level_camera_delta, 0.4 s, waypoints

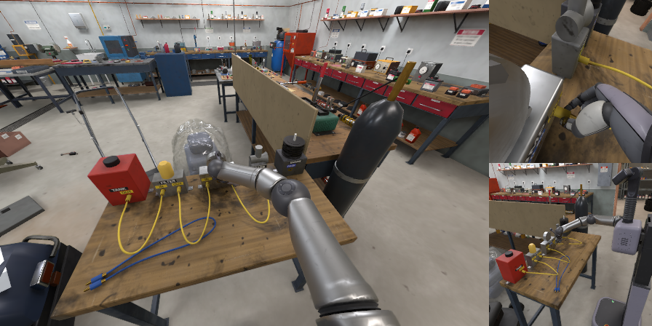R -65 559 543, -33 82 47, 94 32 10, 2, tips 9 31 103, 13 53 106, 5 38 53, -9 36 47. Base. Camera 616, 0 64 77, 100 0 0

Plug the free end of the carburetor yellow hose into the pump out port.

R503503497498499510498t508523489i506470485m500500500r500500500 B500500500
